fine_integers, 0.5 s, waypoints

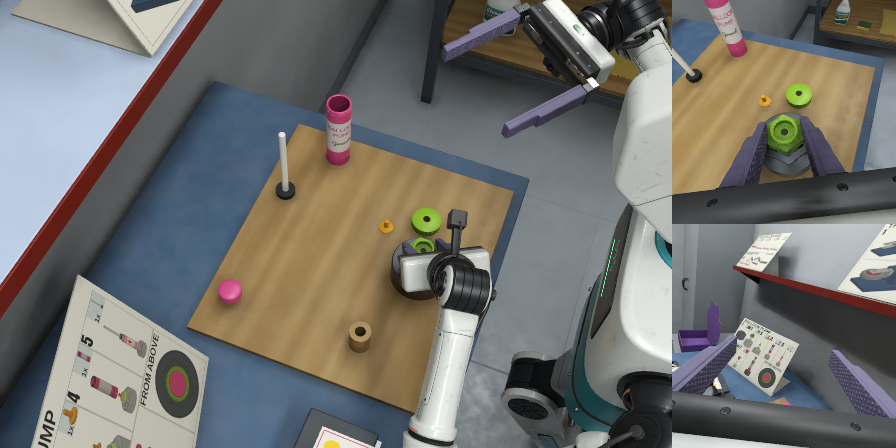R 381 -98 460, 62 78 -7, 78 -61 11, 128. L 408 -61 100, 34 -60 -72, -87 -49 0, 45. Base. Camera 302 650 1239, 19 -52 -84, -93 -36 1
38104,-9845,45975,-17335,-9536,-17021,12800,40845,-6135,9961,22529,-13135,9085,4482,0,0,0

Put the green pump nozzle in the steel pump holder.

38104,-9854,45981,-17332,-9534,-17025,12800,40866,-6117,8261,22533,-13127,9118,3506,-14,1,-1
